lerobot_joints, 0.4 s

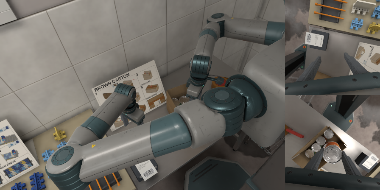R joints 77 -3 -92 126 79 -96 102, 304 103 281, 0 0 -100, -46 89 -1, 64. L joints 77 80 -96 135 75 -79 -13, 383 404 243, 0 0 -100, 94 35 0, 88. Torso joints 871. Base. Camera -115 560 1077, 59 -27 -76, -52 -85 -10
{"right_j1.pos": 77.4, "right_j2.pos": -3.5, "right_j3.pos": -92.3, "right_j4.pos": 125.8, "right_j5.pos": 78.7, "right_j6.pos": -96.4, "right_j7.pos": 101.7, "right_grip.pos": 50, "left_j1.pos": 76.7, "left_j2.pos": 80.2, "left_j3.pos": -95.5, "left_j4.pos": 135.1, "left_j5.pos": 74.6, "left_j6.pos": -78.5, "left_j7.pos": -13.3, "left_grip.pos": 69, "t1.pos": 871.0, "forward.pos": 0.0, "left.pos": 0.0, "turn_left.pos": 0.0}

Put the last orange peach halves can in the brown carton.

{"right_j1.pos": 77.0, "right_j2.pos": -6.5, "right_j3.pos": -92.4, "right_j4.pos": 124.8, "right_j5.pos": 78.5, "right_j6.pos": -96.6, "right_j7.pos": 103.7, "right_grip.pos": 42, "left_j1.pos": 76.7, "left_j2.pos": 80.2, "left_j3.pos": -95.5, "left_j4.pos": 135.1, "left_j5.pos": 74.6, "left_j6.pos": -78.6, "left_j7.pos": -13.2, "left_grip.pos": 69, "t1.pos": 871.1, "forward.pos": 0.0, "left.pos": 0.1, "turn_left.pos": 0.0}
